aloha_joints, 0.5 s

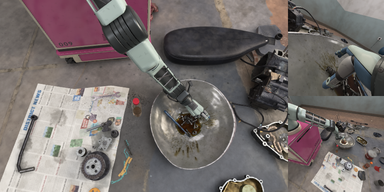R joints -28 114 28 53 -18 -39 -5, 779 478 106, 12 43 -90, 80 49 34, 81, tips 13 -12 103, 20 86 105, 6 86 105, -8 34 55, -18 33 50. Camera 1017 154 1091, -34 4 -94, 11 99 0
[-0.490, 1.988, 0.481, 0.922, -0.315, -0.682, -0.080, 1.00, 0.013, -0.012, 0.103, 0.020, 0.086, 0.105, 0.006, 0.086, 0.105, -0.008, 0.034, 0.055, -0.018, 0.033, 0.050]

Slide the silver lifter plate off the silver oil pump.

[-0.399, 1.805, 0.386, 1.332, -0.227, -1.095, -0.276, 0.99, 0.013, -0.008, 0.104, 0.020, 0.086, 0.105, 0.006, 0.086, 0.105, -0.008, 0.034, 0.055, -0.018, 0.033, 0.049]
